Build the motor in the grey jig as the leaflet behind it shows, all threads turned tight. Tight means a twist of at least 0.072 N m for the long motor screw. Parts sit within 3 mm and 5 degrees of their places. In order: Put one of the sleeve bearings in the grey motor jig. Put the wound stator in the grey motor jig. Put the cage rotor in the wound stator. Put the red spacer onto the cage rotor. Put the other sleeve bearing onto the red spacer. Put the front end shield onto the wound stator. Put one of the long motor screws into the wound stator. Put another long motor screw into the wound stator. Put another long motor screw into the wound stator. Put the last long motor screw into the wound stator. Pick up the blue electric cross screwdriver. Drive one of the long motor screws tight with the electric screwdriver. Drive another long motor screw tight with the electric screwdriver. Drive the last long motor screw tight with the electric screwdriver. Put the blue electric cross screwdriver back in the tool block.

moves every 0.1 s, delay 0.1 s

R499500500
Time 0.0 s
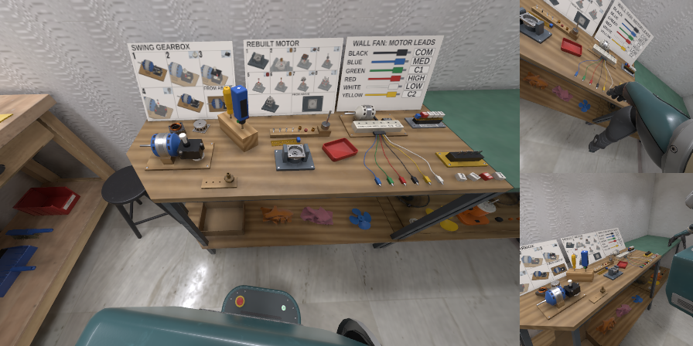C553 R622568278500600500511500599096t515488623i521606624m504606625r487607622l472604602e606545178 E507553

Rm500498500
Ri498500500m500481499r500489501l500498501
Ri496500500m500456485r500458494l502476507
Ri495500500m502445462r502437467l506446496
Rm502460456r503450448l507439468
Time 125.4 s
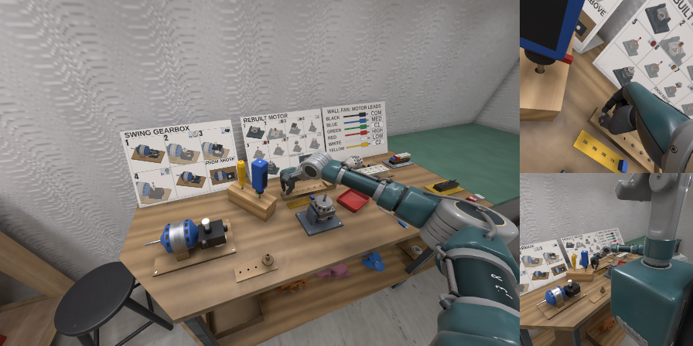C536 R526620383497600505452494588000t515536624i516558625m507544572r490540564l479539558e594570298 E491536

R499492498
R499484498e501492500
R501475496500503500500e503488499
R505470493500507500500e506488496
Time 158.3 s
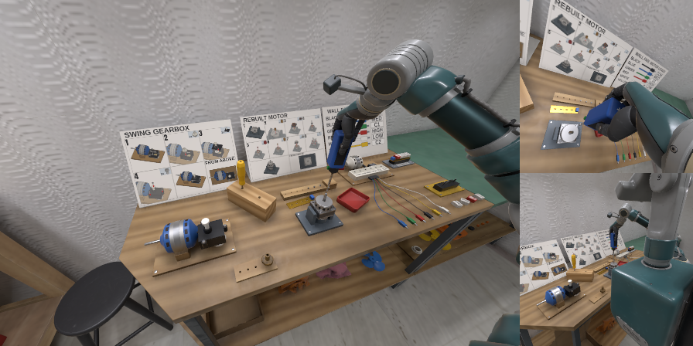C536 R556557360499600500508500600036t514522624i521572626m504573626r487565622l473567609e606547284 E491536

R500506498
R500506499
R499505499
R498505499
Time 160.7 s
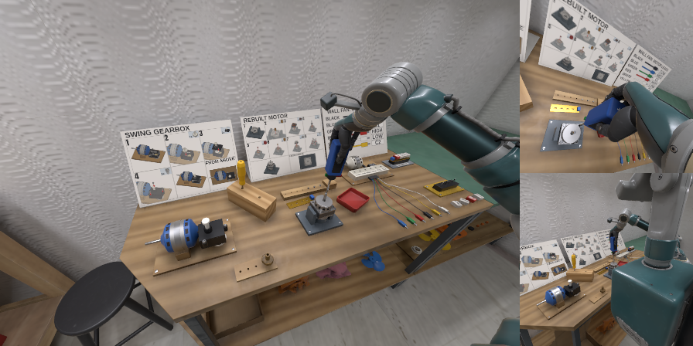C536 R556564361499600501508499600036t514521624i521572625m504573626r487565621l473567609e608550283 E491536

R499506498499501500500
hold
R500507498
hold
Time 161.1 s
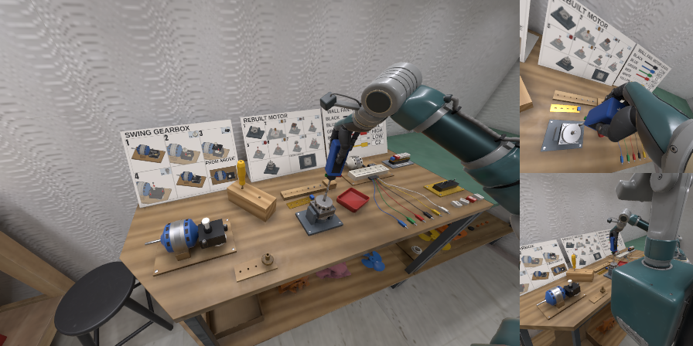C536 R556564361499600501508499600036t514521624i521572625m504573625r487565621l473567609e608550283 E491536

hold
R499506499
hold
R499507499
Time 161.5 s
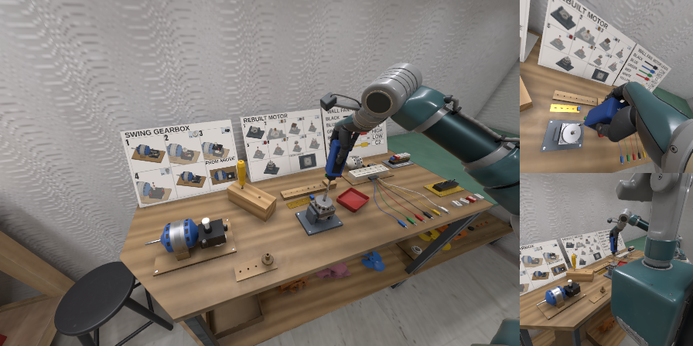C536 R556564361499600501508500600036t514521624i521572625m504573625r487565621l473567609e608550283 E491536

hold
hold
hold
hold
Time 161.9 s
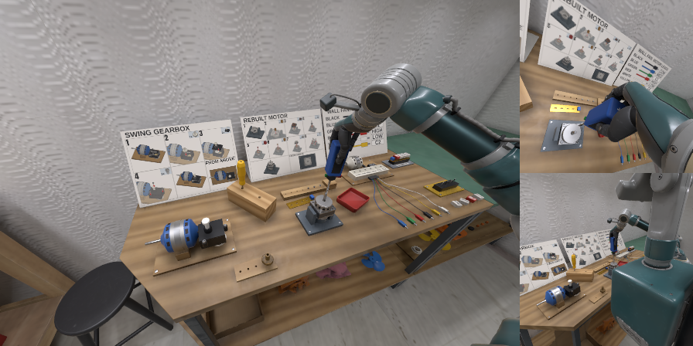C536 R556565361499600501508500600036t514521624i521572625m504573625r487565621l473567609e608550283 E491536

hold
hold
R500507498
hold
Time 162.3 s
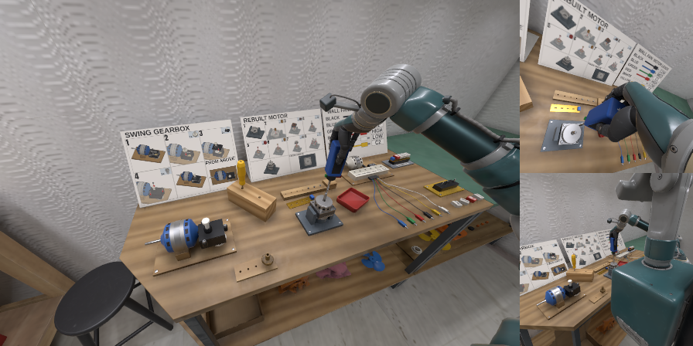C536 R556565361499600501508500600036t511521624i521571625m505573625r487566621l473567609e608550283 E491536

R500506498499501500500t506539486i499477493
R500507499
R499499499500500500500t514540486i499481494
Rt519541486i498484495m499486495r502493498
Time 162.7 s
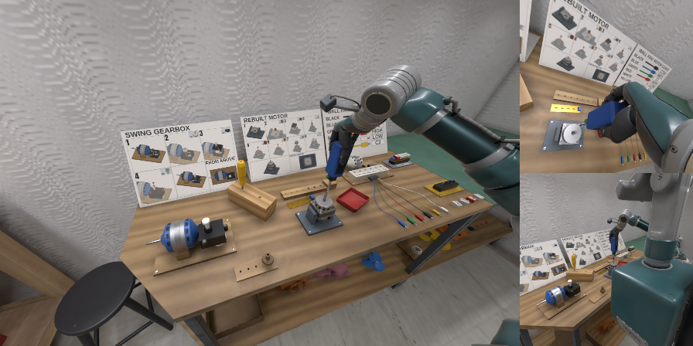C536 R555565361499600501507499600035t501519623i522565624m506572625r487569622l473567609e608550283 E491536

Rt523542485i498486495r502493498
Rt525543485
Rt526543484r501493498
R500499499t527543484m498486495
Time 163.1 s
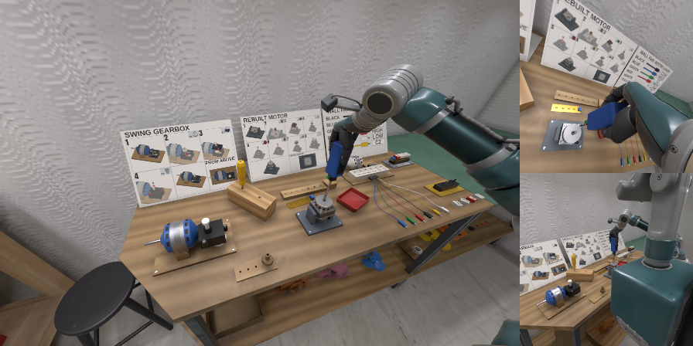C536 R555565361498600501505499600035t501519623i521566624m506573625r488569622l473567609e608550282 E491536

R500499499500498500500t528544484
R500499499500490500500
R500499499500485500500
R499499499500484500500
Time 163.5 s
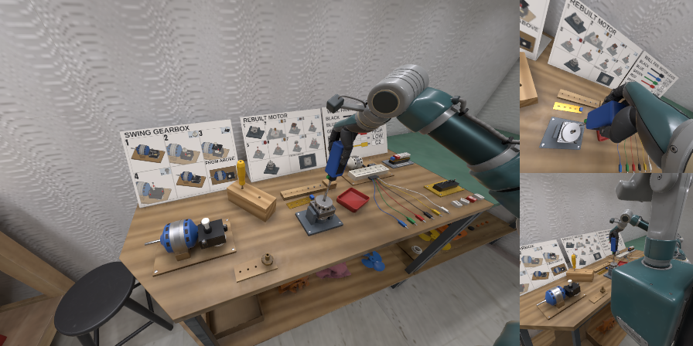C536 R556565361498600500490500599036t509519624i521568625m505572625r488567621l473567609e609551281 E491536

R498498499500484500500t521543483i498482494r501496499
R498498499501483500500
R497497499501482500500
R498496499501482500500t513541483i499477493r501497499
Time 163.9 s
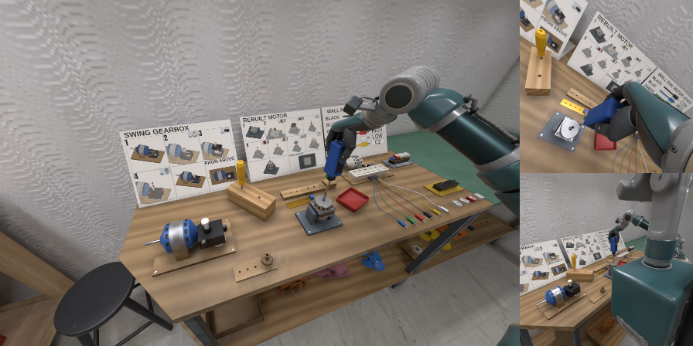C536 R556565360498600499463500593036t520522624i520572625m504572625r488564621l473567609e610552280 E491536

R498495499501483500500t509539484
R498493498501483500500t505538485i499474492r501500500
R498492498501487500500t501537486r501503501
R499492498501494500500t498536486r500506502
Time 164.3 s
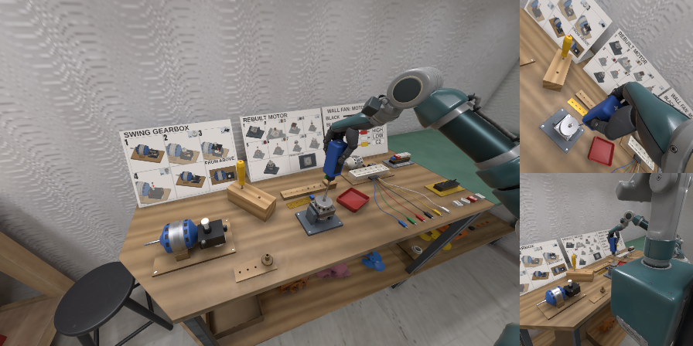C536 R555563360498600500441499581033t529524624i518574626m503570625r488559619l473567609e609553280 E491536

Rt494535487i502472492r500508503
Rt492535487
hold
Rt493535486r501505501
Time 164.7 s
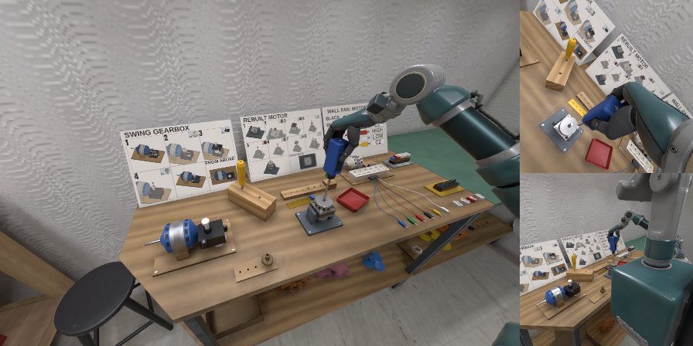C536 R555563360499600500440499580034t524524624i520574626m503572625r487563621l473567609e609553281 E491536

R499497498500502500500
R499492498500506500500t496536486r502501500
R499487498500510500500r502498499e500493499
R499484498499513500500
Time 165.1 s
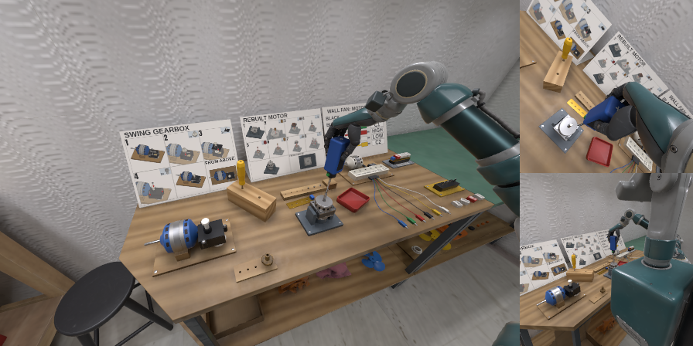C536 R556560360498600500449499586035t519523625i521573626m504573625r487564621l473567609e609551281 E491536

R499485497499516500500
R500489493500517500500t497537486i499474492r502497499
R503493489500516499500
R505496486500516499500
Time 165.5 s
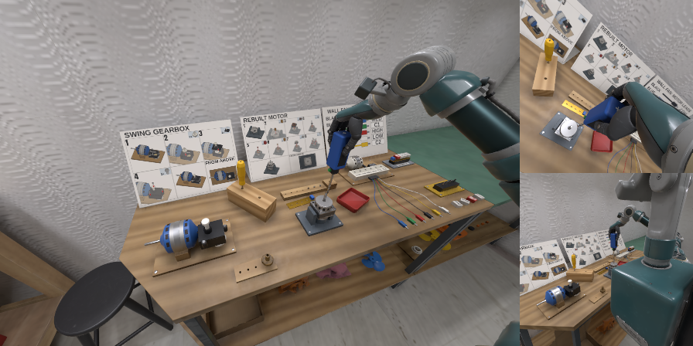C536 R556557358498600500468500595036t518522625i520573626m504573625r487565621l473567609e609549280 E491536

R505498486500517500500
R504499486500517500500
R503499486499516499500t498538485r502496499
R504499486499516499500
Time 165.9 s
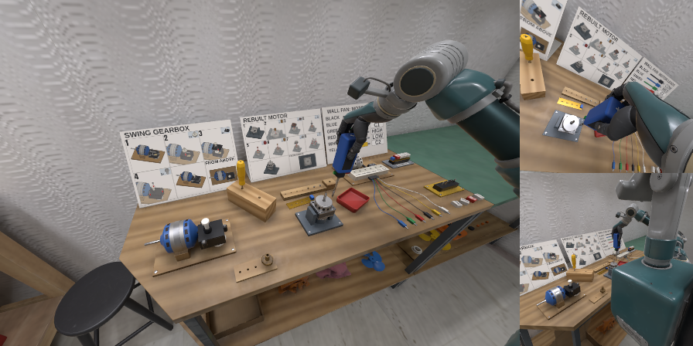C536 R559557353498600500493500600036t517522625i520573626m504573625r487565621l473567609e611549277 E491536

R504499487499515500500
R502499492500509500500
hold
hold
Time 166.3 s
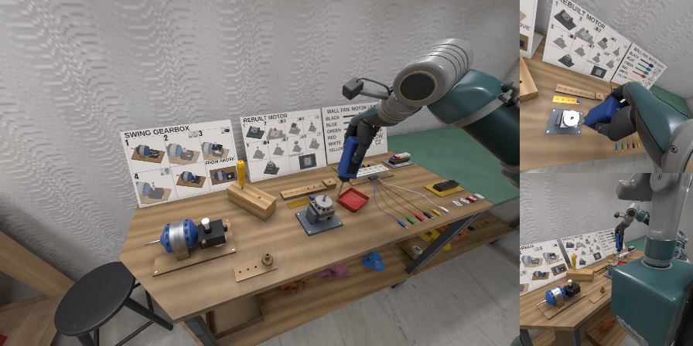C536 R560557350498600500507500600036t516522625i520572626m504573625r487565622l473567609e612549276 E491536

hold
Rt499538485
R499498498
hold
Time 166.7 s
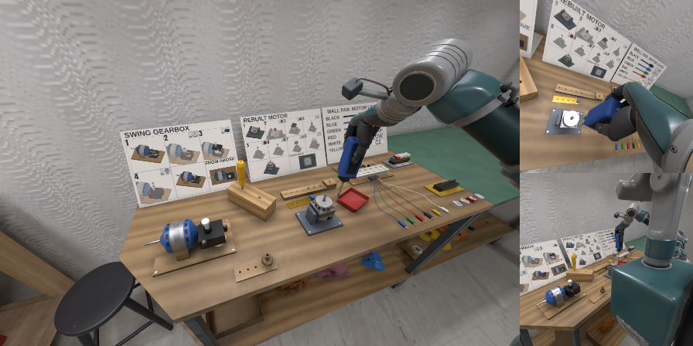C536 R560557350498600500507501600036t514521625i520572626m504573625r487566622l473567609e612549276 E491536

hold
hold
R498500498
R496503498
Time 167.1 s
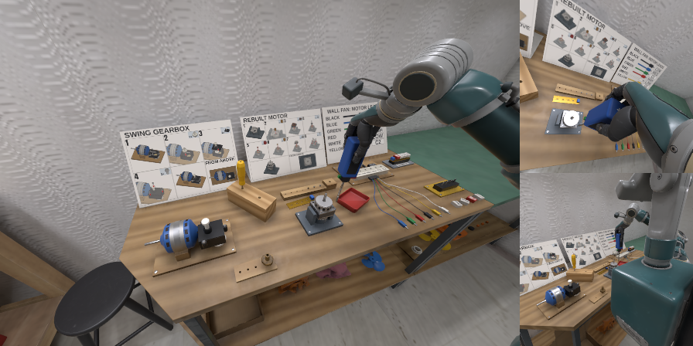C536 R560557349498600500507501600036t514521624i520571626m504573625r487566622l473567609e612549276 E491536

R496505499
R498505499
R499505498
R499506498
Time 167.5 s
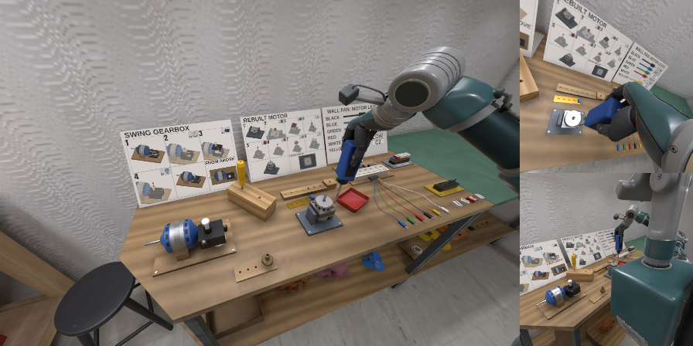C536 R559560349498600500507501600036t514521624i520571626m504573625r487566622l473567609e612550276 E491536

R499506498
R499505499
R499505499
R499505499
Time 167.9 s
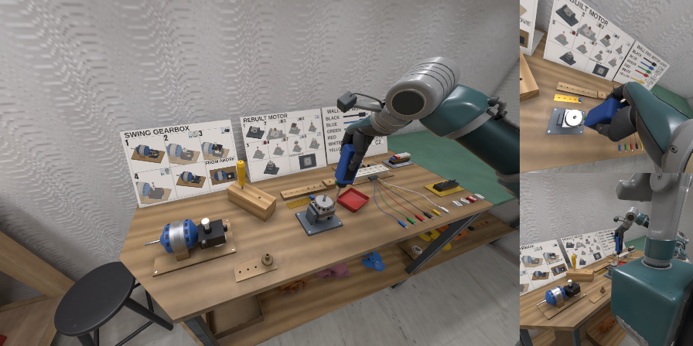C536 R559563349498600500507501600036t514521624i520571626m504573625r487566622l473567609e613551275 E491536

R499505498
R499506498
R499507498
R499507499
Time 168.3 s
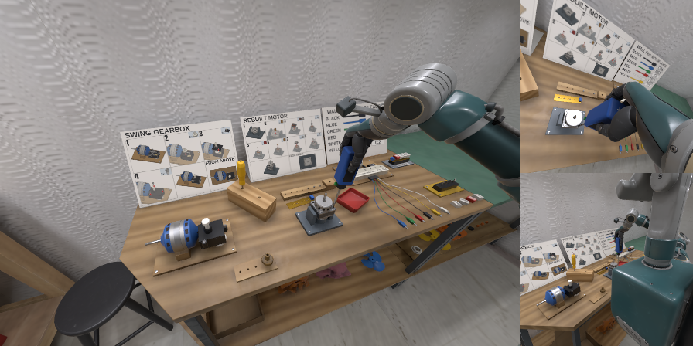C536 R559564350498600501507499600036t513521624i520571625m504573625r487566622l473567609e613552275 E491536

Ri500477493r502494498
hold
hold
Rt504539486m500486496r502495498
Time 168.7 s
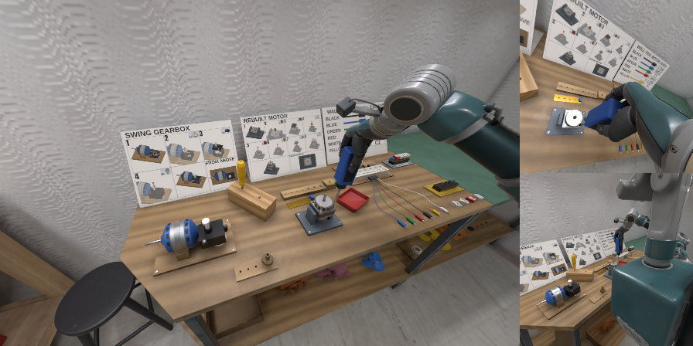C536 R559564350498600501507499600036t512521624i522570625m504573625r487566621l473567609e613552275 E491536

hold
hold
hold
hold
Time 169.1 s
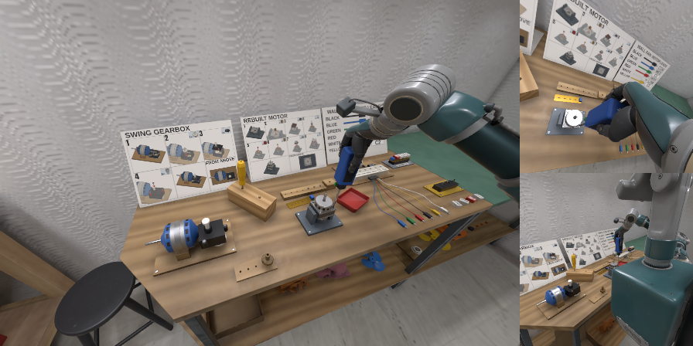C536 R559564350498600500507500600036t512521624i522570626m504573625r487566621l473567609e613552275 E491536

Rt505539486i498478493r502496499
hold
R499506498
Rt505539485
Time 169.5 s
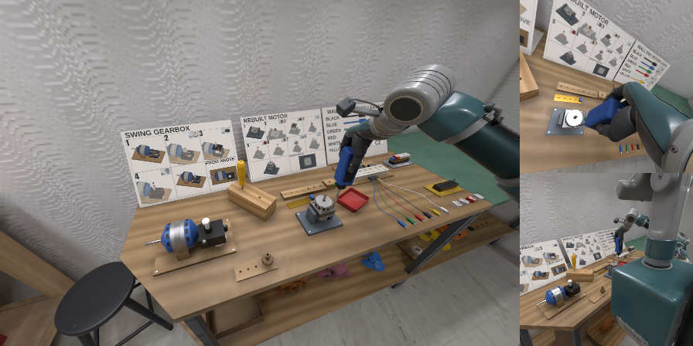C536 R559564350498600500507500600036t513521624i521571625m504573625r487566621l473567609e613552275 E491536

hold
R499506499
hold
R499506498
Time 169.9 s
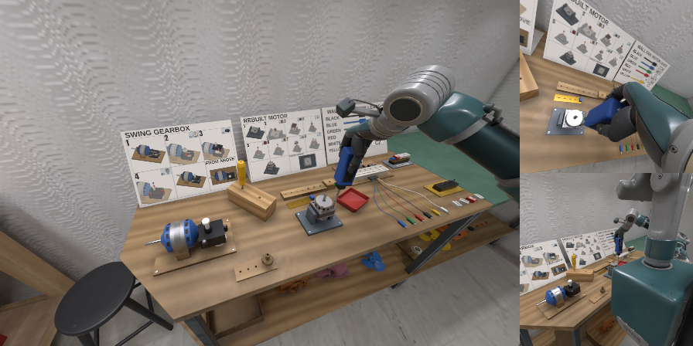C536 R559565350498600501507500600036t514521624i521571625m504573625r487565621l473567609e613552275 E491536

R499507498
hold
R500506498498501500500
hold
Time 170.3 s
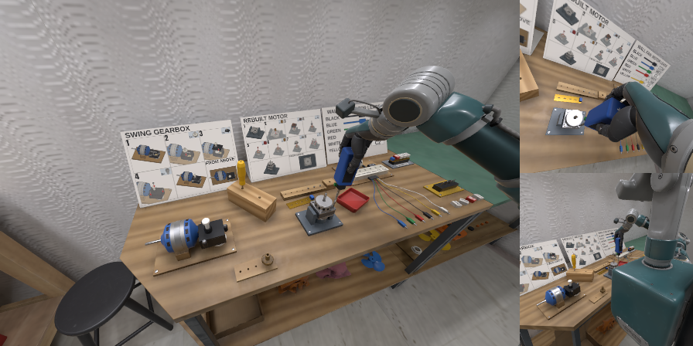C536 R559565350498600500507500600036t514521624i521571625m504573625r487565621l473567609e613552275 E491536

R499506499
R498506498499500499500
hold
R499506498
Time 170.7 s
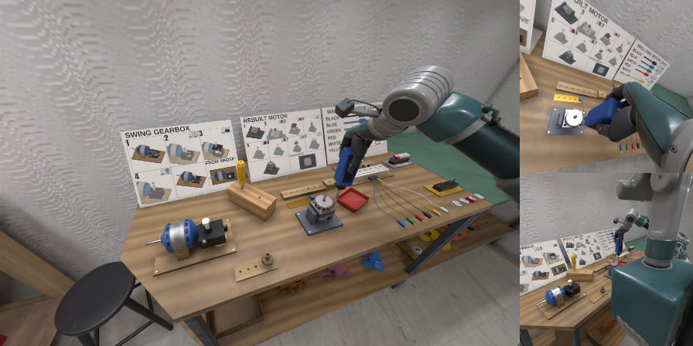C536 R559565350498600500508500600036t514521624i521571625m504573625r487565621l473567609e613552275 E491536

hold
R499507498t505539486
hold
R499506498
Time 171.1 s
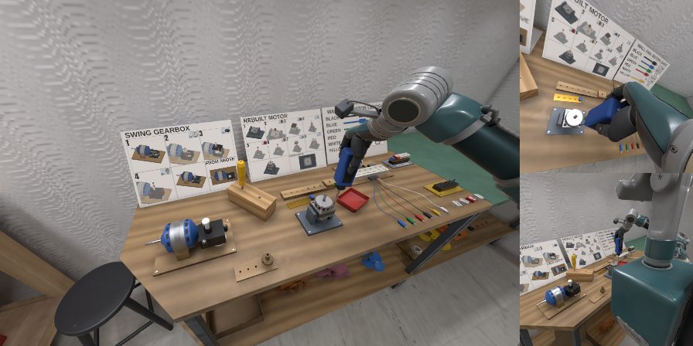C536 R559565350498600500508500600036t515521624i521571625m504572625r487565621l473567609e613552275 E491536

hold
hold
R499506498499501500500
R499507498
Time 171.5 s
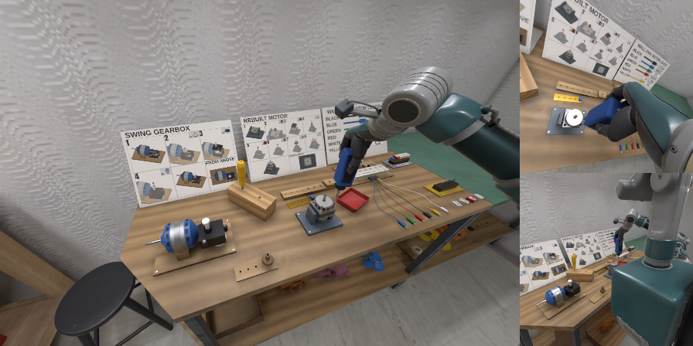C536 R559565350498600500508500600036t515521624i521571625m504572625r487565621l473567609e613552275 E491536

hold
R500506499t510540485
Rt519542485i499484495r501495499
Rt524543485i499487496m499487496
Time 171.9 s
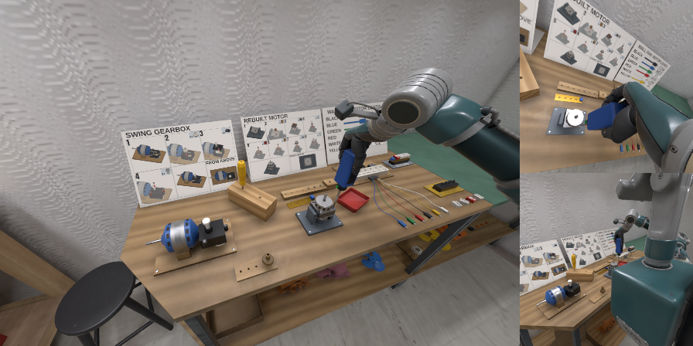C536 R559565350498600501506499600035t501519623i521565624m505572625r488568621l473567609e614552275 E491536

R499499499500500500500
R499499499t525543484
Rt526544484i498485495r501494498
hold
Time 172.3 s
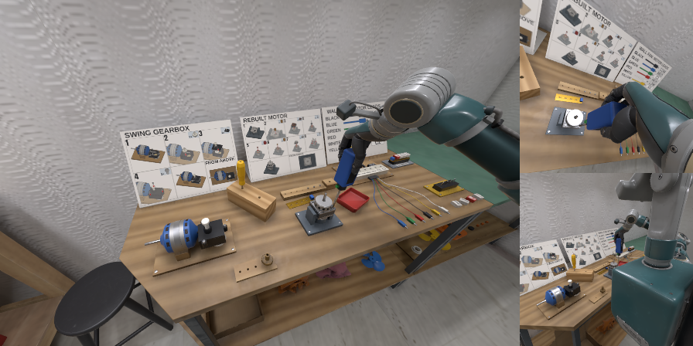C536 R559565350498600501504499600036t503519623i521566625m505573625r488569621l473567609e613552274 E491536

Rt526544483
hold
R499499499500498500500
R499499499500491500500
R499499499500487500500
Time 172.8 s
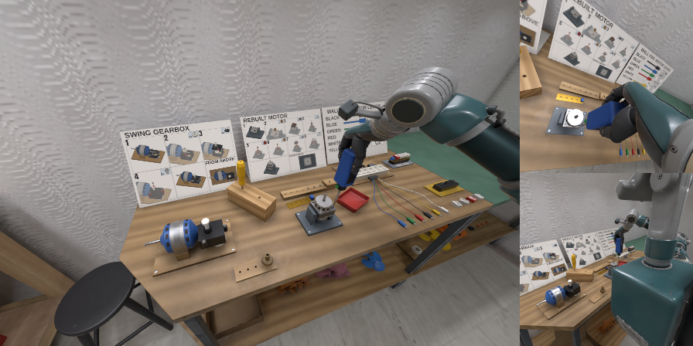C536 R559565349498600500496500600036t507519624i521568625m505573625r488568621l473567609e614553273 E491536

R498499499500485500500t523543483m498486496r500496499
R498499500500485500500
R498498500501485500500i499480494m499487496
R498497499501485500500
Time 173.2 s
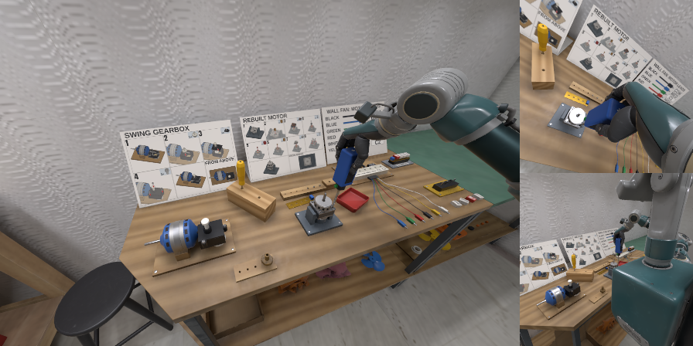C536 R559565350498600500471500596036t517520624i520571626m503572625r487565621l473567609e615554271 E491536

R498496498500485500500i499478493r501498500
R499494498500485500500t510540484i499476492
R498493499501484500500t506539485
R498492498501489500500
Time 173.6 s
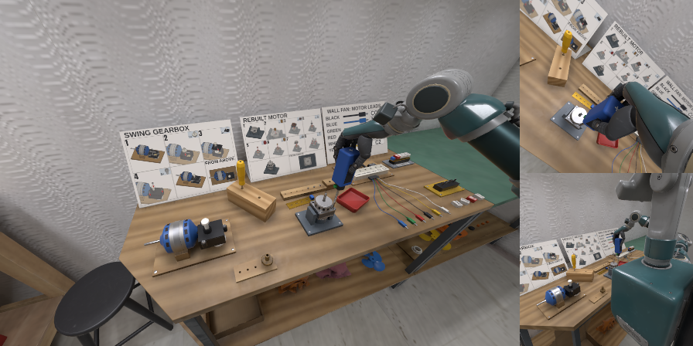C536 R558565349498600499446500584034t527524624i518574626m503571625r488561620l473567609e614554271 E491536

Rt500537485i501473491r500504501
Rt497536486
Rt494534486
R500500500t492535486r501499500
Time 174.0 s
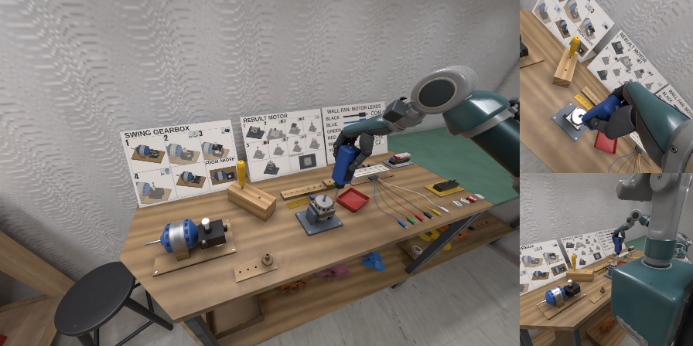C536 R559563349498600500445499584033t528524624i518574626m502570625r488565621l473567609e614554272 E491536

Rt491535486m502490496r501497499
hold
R500500499t492536486i502473492
hold
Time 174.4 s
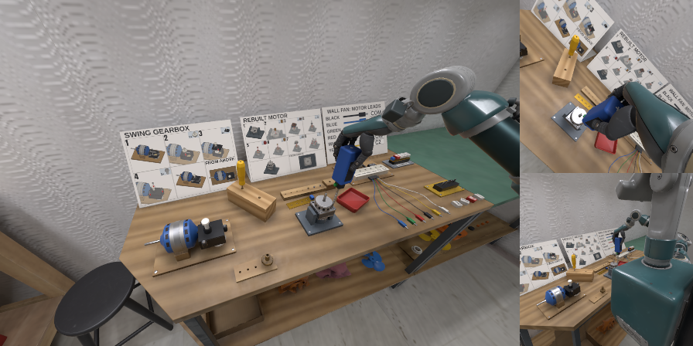C536 R559564350498600499446500584034t523523624i519573626m503571625r488566621l473567609e614554272 E491536

Rt492537486i501474492
hold
hold
R499491498500505500500
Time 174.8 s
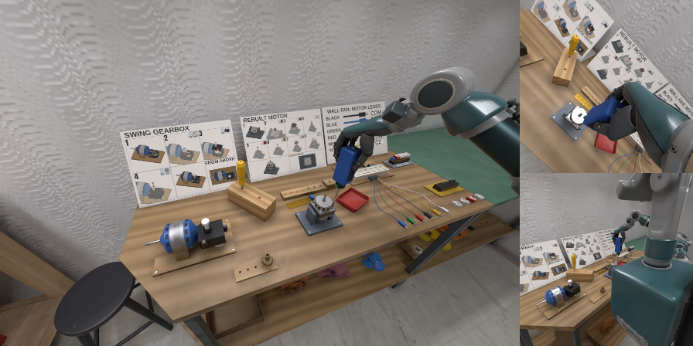C536 R559564350498600499446500584035t518521625i519572625m503572625r488567622l473567609e614554271 E491536

R498484498500511500500t496539485i501476493m501488496
R496481497501515499500
R494484497501518499500
R489490495500519500500
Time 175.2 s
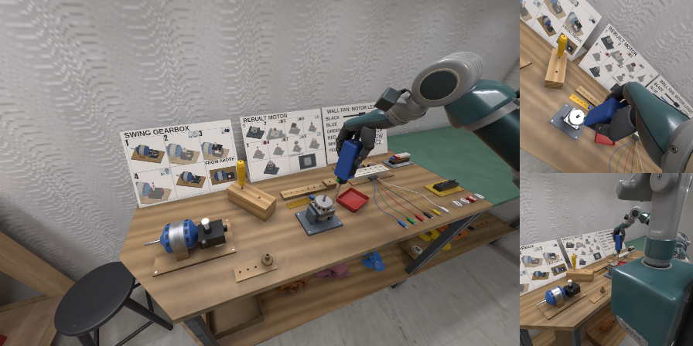C536 R558557349499600501464499593036t514521625i520571625m504572625r488569622l473567609e613552274 E491536

R485496493500518500500e497492504
R483499492500518499500e496492506
R483498492500518499500e494494510
R482499493500518499500
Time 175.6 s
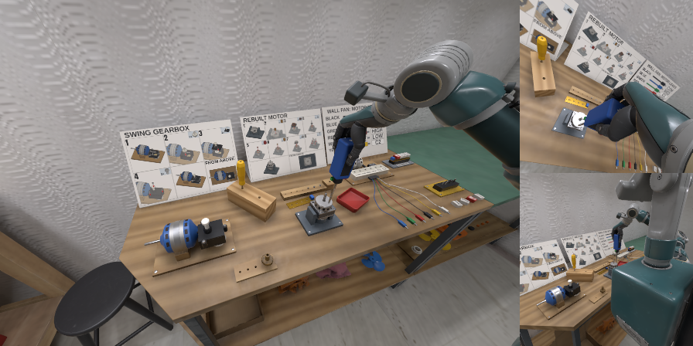C536 R552557347499600501491499600036t514520625i520571625m504572625r488569622l473567609e611549277 E491536

R484500493501517499500
R490499495501511500500
R496498497
hold
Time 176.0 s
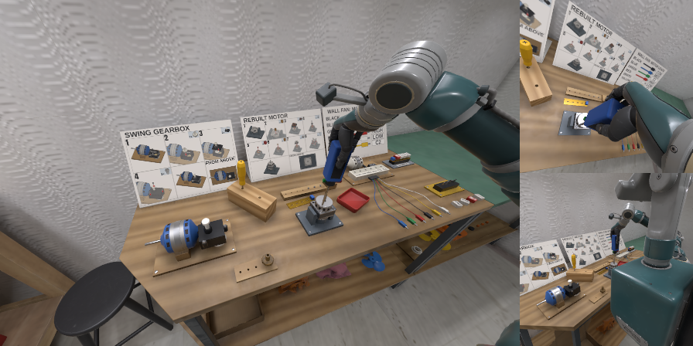C536 R548557345499600502508498600036t514520625i520571625m504572625r488569622l473567609e609547281 E491536

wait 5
Rt501540485i500478493r501493498
R499498498
R498498497
hold
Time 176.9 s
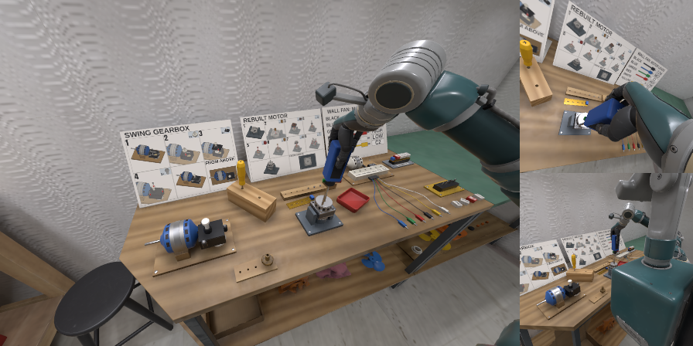C536 R548557345499600502507498600036t514520625i520571625m504572625r488569622l473567609e609547281 E491536

hold
R499498499
hold
R500500499
R501502500
R501505501499500499500
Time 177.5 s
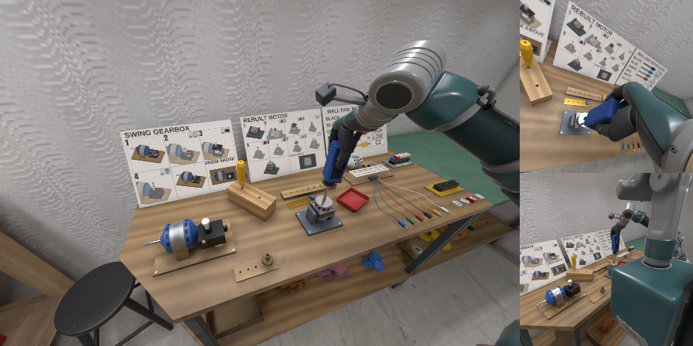C536 R548558345499600502507498600036t514520625i520571625m504572625r488569622l473567609e609548281 E491536

R500506500
R499506499500500500500
R499505498
R499505498
